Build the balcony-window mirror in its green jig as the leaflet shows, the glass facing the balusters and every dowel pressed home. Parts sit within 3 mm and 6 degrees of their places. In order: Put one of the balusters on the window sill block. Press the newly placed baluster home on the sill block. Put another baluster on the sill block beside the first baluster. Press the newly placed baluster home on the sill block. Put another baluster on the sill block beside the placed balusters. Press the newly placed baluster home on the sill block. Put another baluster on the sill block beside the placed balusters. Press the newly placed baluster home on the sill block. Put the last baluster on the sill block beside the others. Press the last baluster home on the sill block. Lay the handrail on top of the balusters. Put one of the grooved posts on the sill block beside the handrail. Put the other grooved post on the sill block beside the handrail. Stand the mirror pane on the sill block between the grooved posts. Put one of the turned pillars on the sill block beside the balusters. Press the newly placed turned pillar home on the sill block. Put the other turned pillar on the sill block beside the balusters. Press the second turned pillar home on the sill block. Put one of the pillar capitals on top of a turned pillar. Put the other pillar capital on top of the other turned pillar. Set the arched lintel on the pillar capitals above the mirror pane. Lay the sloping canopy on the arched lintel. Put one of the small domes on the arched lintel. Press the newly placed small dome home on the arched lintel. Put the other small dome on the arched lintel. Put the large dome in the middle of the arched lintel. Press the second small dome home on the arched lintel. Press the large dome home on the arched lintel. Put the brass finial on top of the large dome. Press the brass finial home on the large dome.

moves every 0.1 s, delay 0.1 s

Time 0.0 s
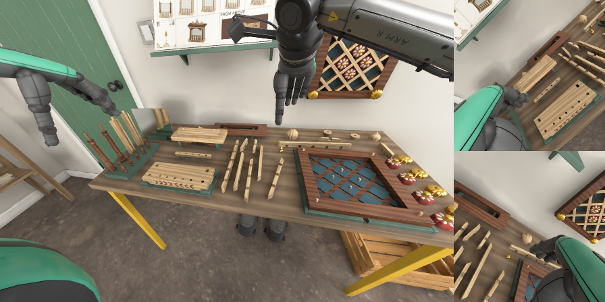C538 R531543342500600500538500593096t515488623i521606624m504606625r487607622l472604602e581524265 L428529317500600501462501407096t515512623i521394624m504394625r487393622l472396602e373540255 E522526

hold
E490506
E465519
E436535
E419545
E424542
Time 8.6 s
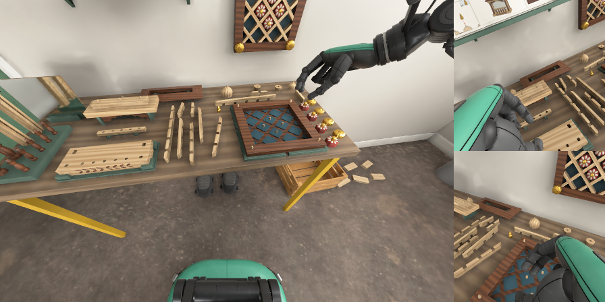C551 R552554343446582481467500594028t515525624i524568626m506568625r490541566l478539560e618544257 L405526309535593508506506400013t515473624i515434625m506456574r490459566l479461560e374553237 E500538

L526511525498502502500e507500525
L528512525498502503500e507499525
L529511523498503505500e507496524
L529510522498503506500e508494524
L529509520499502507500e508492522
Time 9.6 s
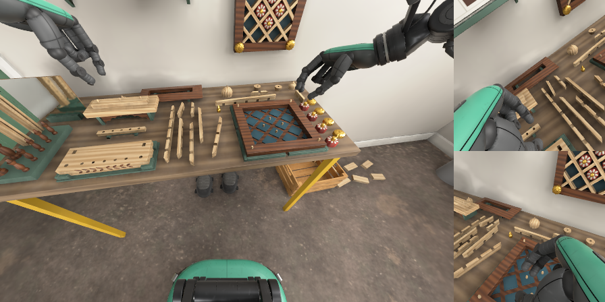C551 R552554343446582481467501594028t515525624i524568626m506568625r490541566l478539560e618544257 L432536331516599499498499400013t515473624i515434625m506456574r490459566l479461560e382546261 E500538

L519505511501501510500e506485513
L517505510502500509500e505485511
L514505509502500509500e505485510
L511504508502500509500e506485509
L509502507502500509500e505485507
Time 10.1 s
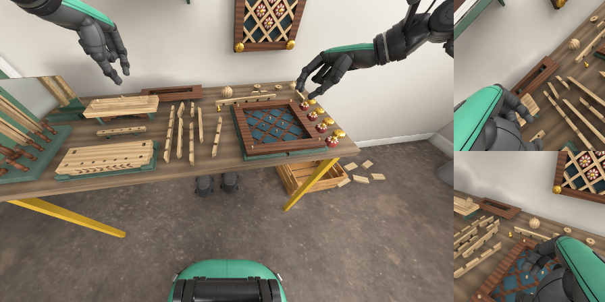C552 R552554343446582481467501594028t515525624i524568626m506568625r490541566l478539560e618544257 L441539337498600501497501400013t515473624i515434625m506456574r490459566l479461560e385538268 E500538

L508502506503499509500e504485506
L506503505503499508500e504486505
L504502505502499507500e503489504
L502501504502499506500e503489503
L501501503502499506500e502491502
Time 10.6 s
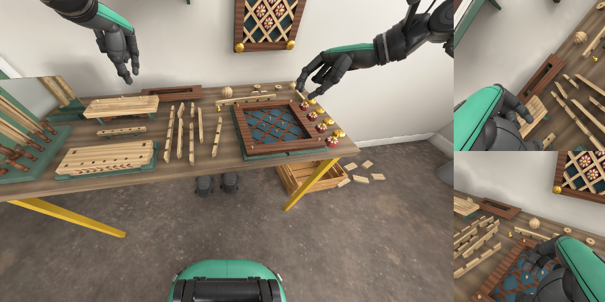C551 R552554343446582481467500594028t515525624i524568626m506568625r490541566l478539560e618544257 L444540341483598504498504400013t515473624i515434625m506456574r490459566l479461560e388531272 E500538

L501500503502500505500
L501500502501500504500e502495502
L501501502501500503500e501495501
L500500501501500502500e501495500
hold
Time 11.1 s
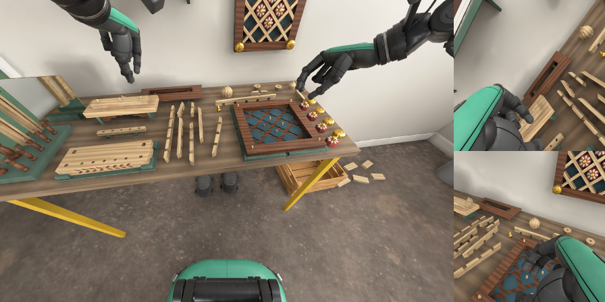C552 R552553343446582481467500594028t515525624i524568626m506568625r490541566l478539560e618544257 L444541342474596507499507400013t515473624i515434625m506456574r490459566l479461560e389527273 E500538

L500499500
hold
L500500500
hold
B500502500
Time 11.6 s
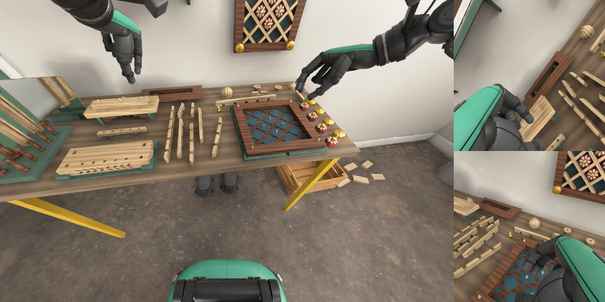C551 R552554343446582481467500594028t515525624i524568626m506568625r490541566l478539560e618544257 L444541343474596507499507400013t515473624i515434625m506456574r490459566l479461560e389527273 E500538

B500508502
B501518505
B501529508
B501540510
B501549512
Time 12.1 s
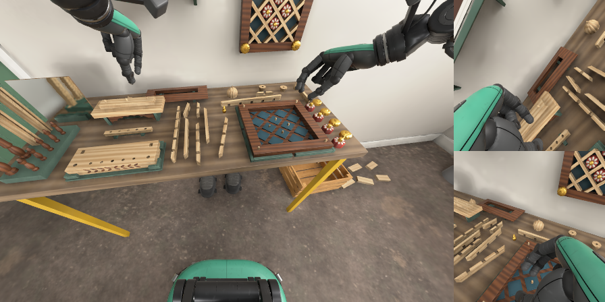C551 R552554343446582481467500594028t515525624i524568626m506568625r490541566l478539560e617544257 L444541343473596507499507400013t515473624i515434625m506456574r490459566l479461560e388527273 E500538

B502556514
B502561515
B502564516
B502566516
B502566517
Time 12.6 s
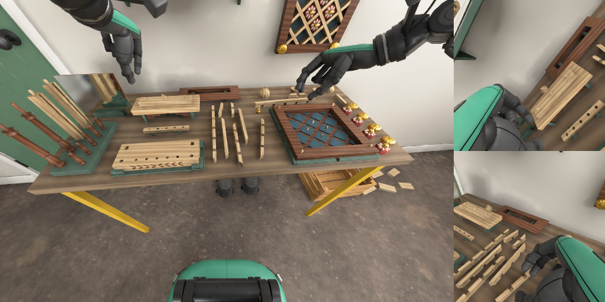C551 R552554343446582481467500594028t515525624i524568626m506568625r490541566l478539560e618544256 L444541343474596507499507400013t515473624i515434625m506456574r490459566l479461560e389527273 E500538

B501564516
B501559515
B502553513
B502545511
B501535509
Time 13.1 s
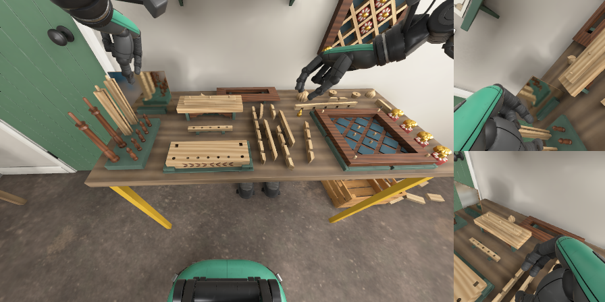C551 R553554343447582481467500594028t515525624i524568626m506568625r490541566l478539560e616544257 L444541343474596507499507400013t515473624i515434625m506456574r490459566l479461560e387527273 E500538

B500524506
B500514504
hold
hold
hold
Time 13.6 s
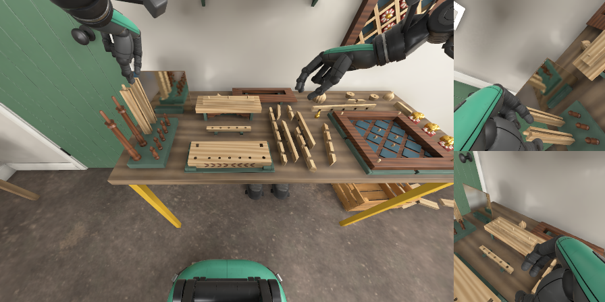C551 R553554343447582481467500594028t515525624i524568626m506568625r490541566l478539560e618544257 L444541343474596507499507400013t515473624i515434625m506456574r490459566l479461560e389527273 E500538

hold
hold
L499508504
L499518510
L499529516
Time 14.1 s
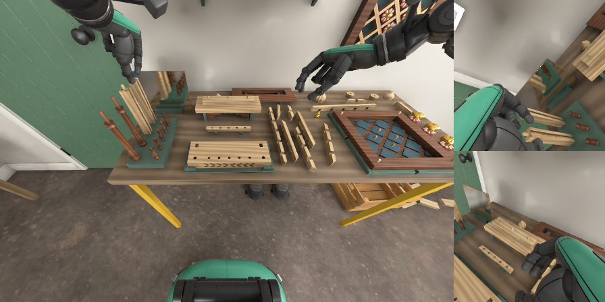C551 R553554343446582481467500594028t515525624i524568626m506568625r490541566l478539560e618544257 L444542343474596507499507400013t515473624i515434625m506456574r490459566l479461560e389527273 E500538

L498536519
L497541521
L497542522500500499500
L497541522e504512504
L498538520500500500500e505510504
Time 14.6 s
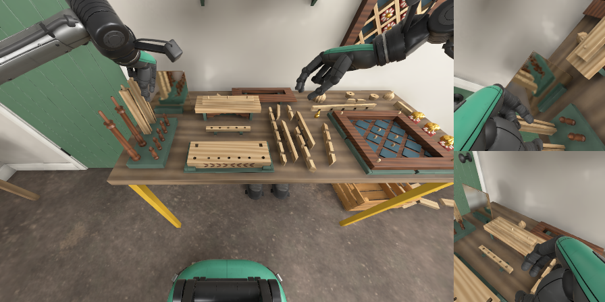C551 R552554343446582481467500594028t515525624i524568626m506568625r490541566l478539560e618544257 L443561353474596506499506400013t515473624i515434625m506456574r490459566l479461560e390535274 E500538

L498532517
L498526514
L499520510
L500513507
hold
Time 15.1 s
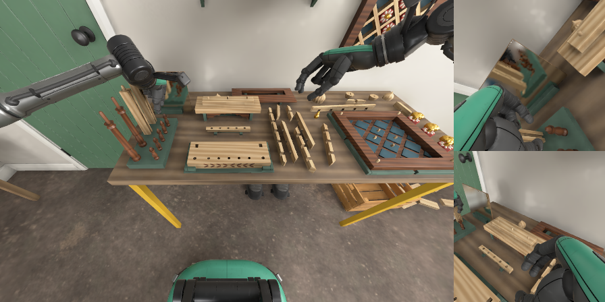C551 R552554343446582481467500594028t515525624i524568626m506568625r490541566l478539560e618544257 L443578363474596506499506400013t515473624i515434625m506456574r490459566l479461560e393540277 E500538

L499501501
hold
hold
L500506500500499500500
L500513501
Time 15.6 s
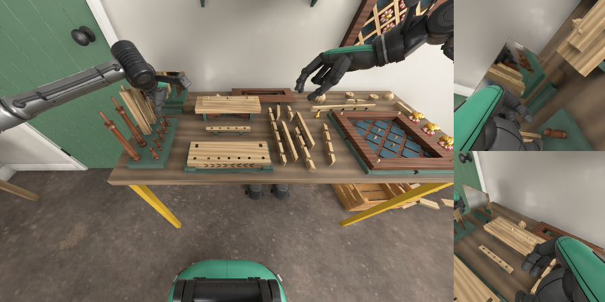C551 R552554343446582481467500594028t515525624i524568626m506568625r490541566l478539560e618544257 L442579363474596506499506400013t515473624i515434625m506456574r490459566l479461560e393541277 E500538

L500517501501499499500
L500517500
L499515499
L500510500t500497500i500503500
L500506500t500495500i500505500
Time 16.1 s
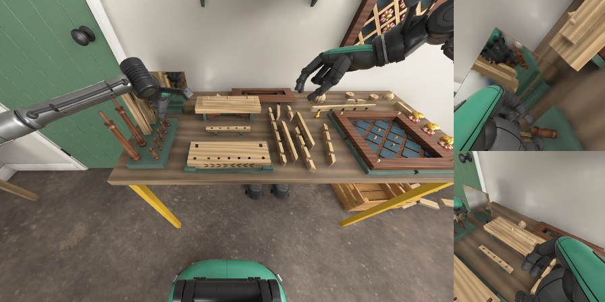C551 R552554343446582481467500594028t515525624i524568626m506568625r490541566l478539560e618544257 L442587364475597507500507400013t515473624i515434625m506456574r490459566l479461560e393544276 E500538

Lt500495500i500505500
Lt500495500i501506500
Lt500496500i501506500
Lt500496500i501506500
L500500500t500497499i500504499r500500499
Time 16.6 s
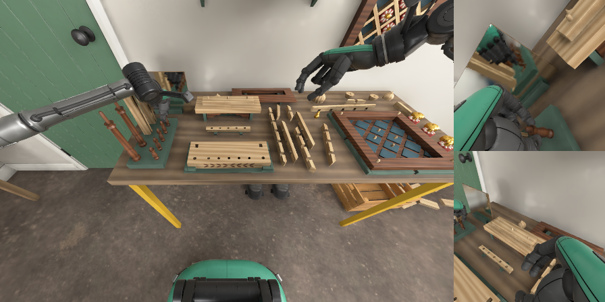C551 R552554343446582481467500594028t515525624i524568626m506568625r490541566l478539560e618544257 L442588364475597507500507400004t515468625i516440626m506456574r490459566l479461560e393544276 E500538

Lt501492497i501507497m500500498r500500498l500500498
Lt501488495i502511495m500500497r500500497
L500498500t501488496m500500497r500500497l501500497
L500490500t501488497m500500497r500500497
L501481499t501492498i501508498m500500497r500500497l501499498e500491502
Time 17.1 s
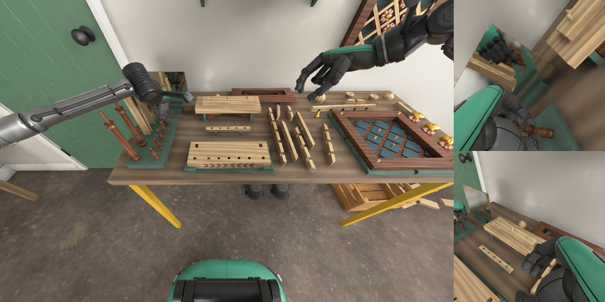C551 R552554343446582481467500594028t515525624i524568626m506568625r490541566l478539560e618544257 L442588364475597507500507400002t515466624i516442625m506456571r490460563l479461557e393544276 E500538

L506481496t500495499i500505499m500500497r500500497l500500498e501490503
L512486493t501495499m500500497r500500497l500500498
L522492488m500500497r500499498l500499498
L531494483l500499499
L540496478499500501500
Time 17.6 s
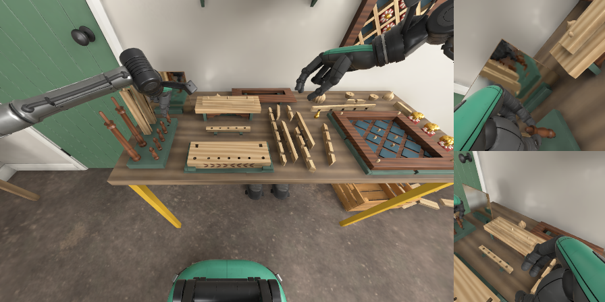C551 R552554343446582481467500594028t515525624i524568626m506568625r490541566l478539560e618544257 L447581361475597507500507400003t515467624i516441626m507456567r490459559l479460554e394541278 E500538

L545496474t501493498
L548496472t501492498i501507498e522500517
L549496472t501491497i501508497m500500499r500499499l500500499e525499518
L549496472t501490497i502509497m500499498r500499498l500499498e529500519
L549497473t501489497i502510497e533501518
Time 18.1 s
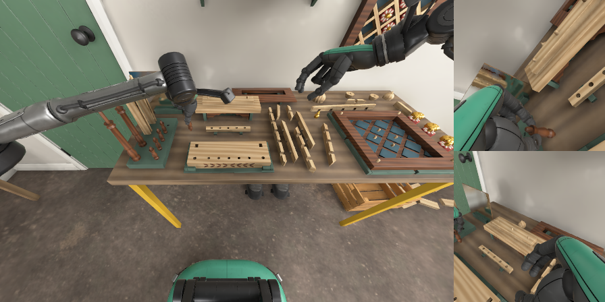C551 R552554343446582481467500594028t515525624i524568626m506568625r490541566l478539560e618544257 L470579347474596506500507400003t515467624i516442626m507456566r490459559l479459553e405542285 E500538

L549496473t501488496i502511496m500499498r499499498e536501517
L549496472t501488497e539500516
L549497472e542499515
L548496473m500500499e542487513
L545496475499501500500e540474510
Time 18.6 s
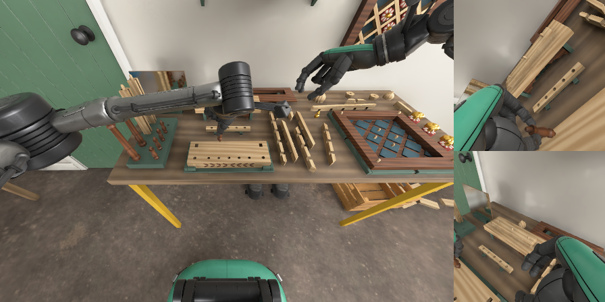C551 R552554343446582481467501594028t515525624i524568626m506568625r490541566l478539560e618544257 L496577332474596506501506400003t515466624i516442625m507455563r490457557l478458551e424542294 E500538

L540496477e537468507
L531499481e530473503
L522502487e522482501
L513506493e513492500
L506511496t502492498i501507498l500500499
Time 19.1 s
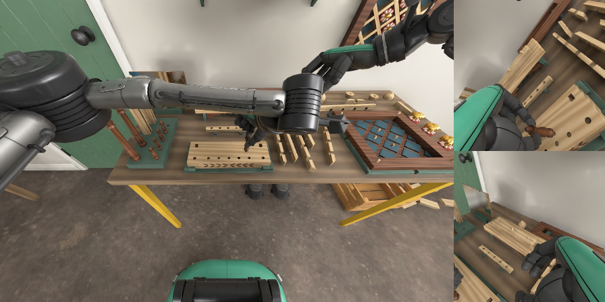C551 R552554343446582481467500594028t515525624i524568626m506568625r490541566l478539560e618544257 L516577321474596505500506400003t515466624i516442625m507455563r490457557l478458551e443529297 E500538

L502507499t501495499i500504499m500501501l501500500
Lm500501502r500500501l501501501
Lm500501503r500501502l501501502
Lt501494498
hold
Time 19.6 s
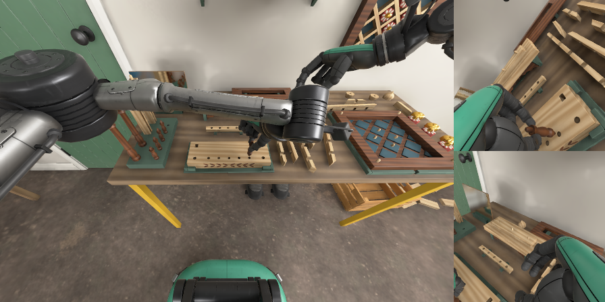C551 R552554343446582481467500594028t515525624i524568626m506568625r490541566l478539560e618544257 L517580321474597505500505400003t515467625i516441626m507456565r490458558l479459552e444530297 E500538

L500501500499500499500
L500502500
L500503500499500499500
L500504500
L500504500
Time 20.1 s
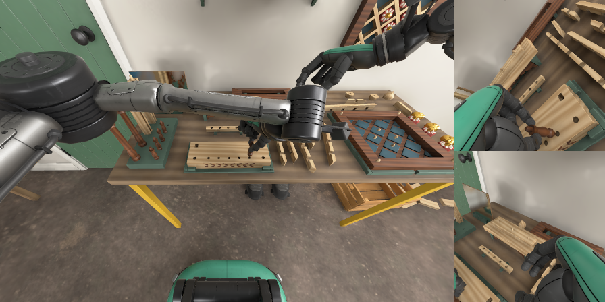C551 R552554343446582481467500594028t515525624i524568626m506568625r490541566l478539560e618544257 L517581321475597504500504400003t515466624i516441626m507456566r490458558l479459553e443530297 E500538

L500504500
L500505500
L500505499
L500504499
L500504500
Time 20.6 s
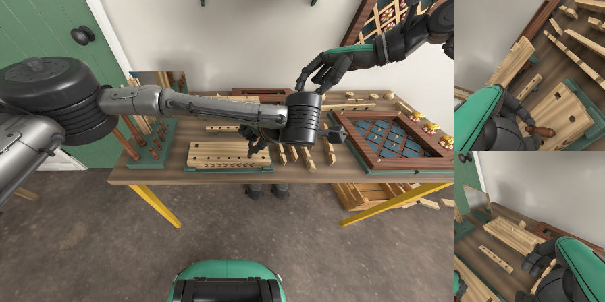C551 R552554343446582481467500594028t515525624i524568626m506568625r490541566l478539560e618544257 L517583321476597504500504400003t515466624i516441626m507456566r490458558l479459553e443532297 E500538

hold
hold
hold
L500500499500499500500t500498499i500503499
L500500499500498500500t500499500i500501500
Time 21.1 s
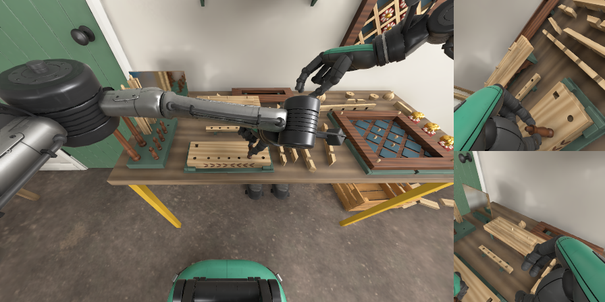C551 R552554343446582481467500594028t515525624i524568626m506568625r490541566l478539560e618544257 L517584321476597504500504400003t515466624i516441626m507456566r490458558l479459553e443532297 E500538

L500500500500498500500t500501500i500499500
Lt500501500i500498500
Lt500502500i500498500
Lt500503500i499497500
L500498499t500502500m500500502r500501502l500500501
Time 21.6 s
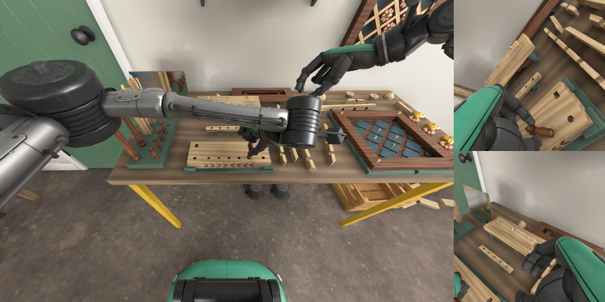C551 R552554343446582481467500594028t515525624i524568626m506568625r490541566l478539560e618544257 L517584321476597503502504400007t515469624i515438626m507456566r490458558l479459553e444533297 E500538

L500496499500502500500m500499503r500500502l500501504
L500494500t500494500i501507500m499501508r500501507l500501506
L500493500i501507500l501501505
L500494500i501508500
Lt500498499i500504498
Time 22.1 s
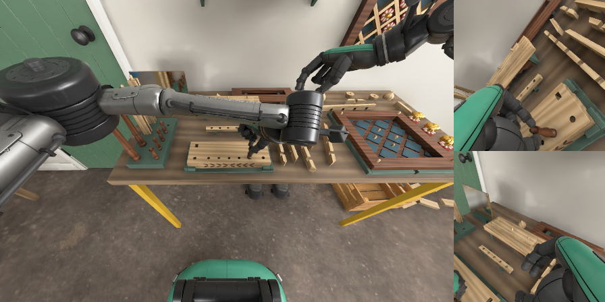C551 R552554343446582481467500594028t515525624i524568626m506568625r490541566l478539560e618544257 L517582321476597504500504400002t515466625i516442626m506457574r490460565l479461559e444532297 E500538

L500500500t501494498i501507497m500500499r500500499l500500499
L499503500i501506497m501500497r500500497l500500497
L499505500i501504499
L500506499i501504499m500500497r500500497l501499497
L500508499t501494498i501506498m500500497r500500497
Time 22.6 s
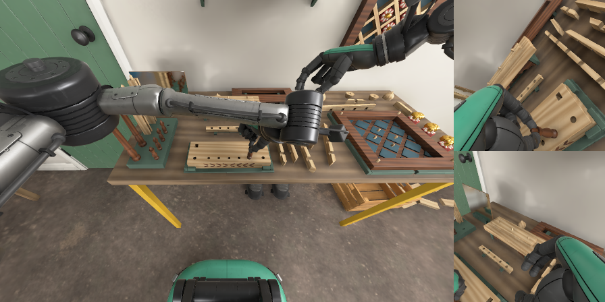C551 R552554343446582481467500594028t515525624i524568626m506568625r490541566l478539560e618544257 L517582321476597504500504400000t515464624i516445625m507457571r490460562l479461556e444532297 E500538

L500510500t501493498i501508498m500500497l501499498
L499512500t502492498i501509497m500500497r500499497l500500498
L500500501500500500500t502490497i502511496m500500497l500500498
L499500500t502489497m500500497r500499497l500500498
Li502512496m500500497l500499498
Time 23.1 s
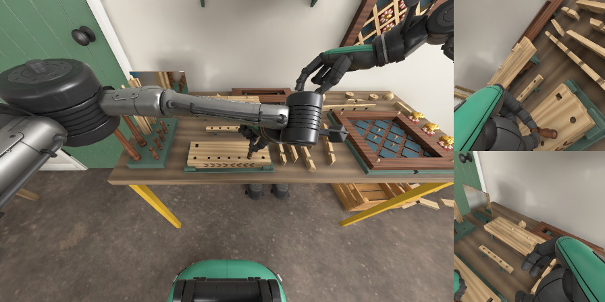C551 R552554343446582481467500594028t515525624i524568626m506568625r490541566l478539560e618544257 L517582321476597505500505400000t514464624i516446625m506457567r490459559l479460553e444532297 E500538

L500501499i502511496m500500497r500499498
hold
Lm500499498r500499499l500499499
Lt502491497i502510496m500499499
L500502499499500500500t501496499i501504499
L500502499499498500500t500501500i500499500m500501501l500501501
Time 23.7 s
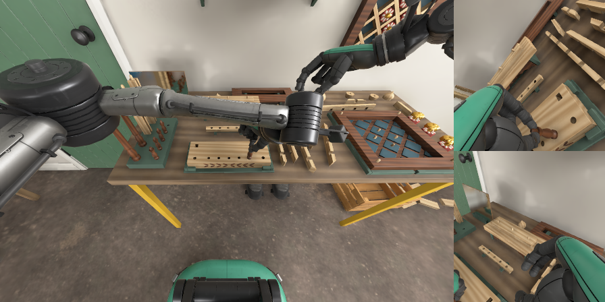C551 R552554343446582481467500594028t515525624i524568626m506568625r490541566l478539560e618544257 L517582321476597505501505400000t514464624i517446625m507456563r490457556l478458551e444532297 E500538

Lr500501501
L500502499t500502500i499498500
Lt500502500i499498500
Lt500505500i499495500m500500501
Lt501509500i499488500m500500505r500500502l500500502
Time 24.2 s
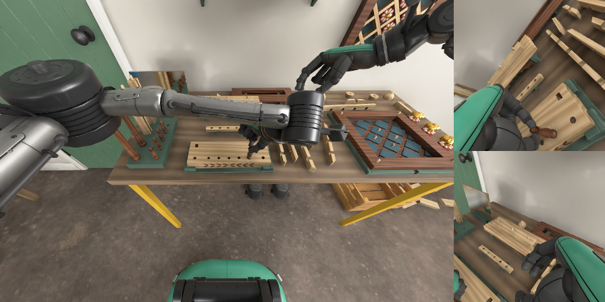C551 R552554343446582481467500594028t515525624i524568626m506568625r490541566l478539560e618544257 L517583321476597504502504400001t514466624i516443625m507456564r490458557l478459552e444532297 E500538

Li499487500m500500504r500501506l501501503
Lt501503501i500492500m500502504
L496499501i500499500m500500505l501502503
L487499505t500499500i500502500r500500502l501502503
L475498511m499499504r500500502
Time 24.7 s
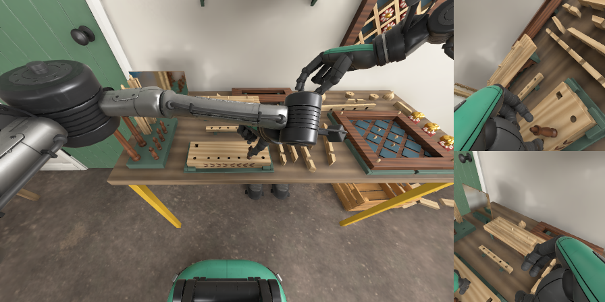C551 R552554343446582481467500594028t515525624i524568626m506568625r490541566l478539560e618544257 L516583321476597503502504400014t515473625i515431625m507458571r490460563l479461556e443533297 E500538

L463498516500501501500r500500502l500500502
L455498520r500500502e457494494
L452498521e455494490
L452497521l500499501e456496487
L453497520e458497485
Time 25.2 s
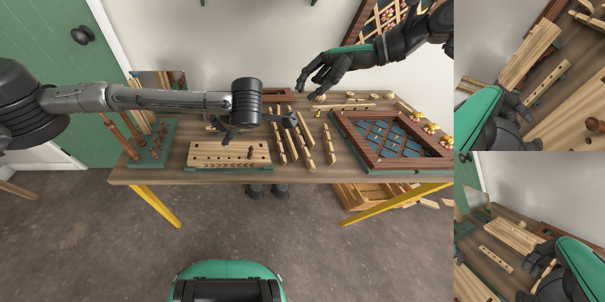C551 R552554343446582481467500594028t515525624i524568626m506568625r490541566l478539560e618544257 L493582332475597504501504400013t515473624i515432625m506457574r490460566l479461559e420531293 E500538

L452498520500501501500e460498483
L452498521e462498481
L452498521e466499480
L452498521e468500479
L453497521501501500500e470500478
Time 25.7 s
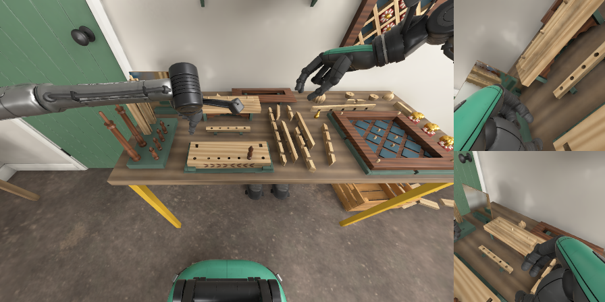C551 R552554343446582481467500594028t515525624i524568626m506568625r490541566l478539560e618544257 L470581342474597504500504400013t515473624i515432625m506457574r490460566l478461559e404530286 E500538

L454497520e473499478
L456498519
L462498517
L470499513
L479498509500501501500
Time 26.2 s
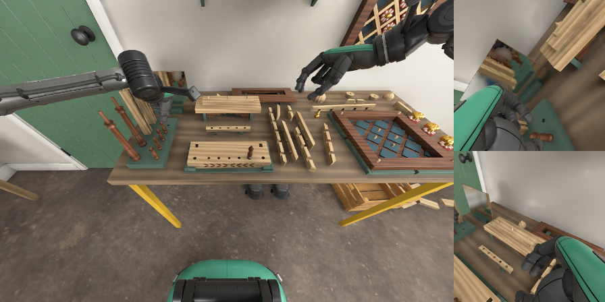C551 R552554343446582481467500594028t515525624i524568626m506568625r490541566l478539560e618544257 L448580352474597505499505400013t515473624i515432625m506457574r490460566l478461559e391530275 E500538

L487498505
L494499502
hold
hold
L500506499501499500500
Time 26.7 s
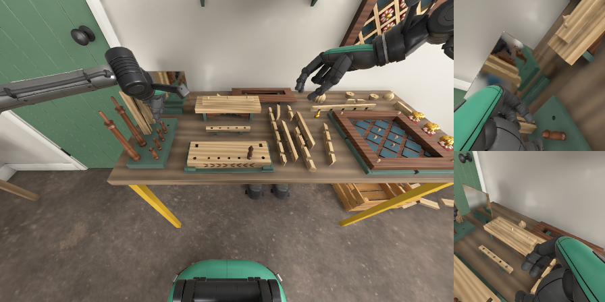C551 R552554343446582481467500594028t515525624i524568626m506568625r490541566l478539560e618544257 L443580354474596505498505400013t515473624i515432625m506457574r490460566l478461559e389530273 E500538

L499512498502498499500
L499516498
L499516499
L500513499
L500510499t500498500i500502500
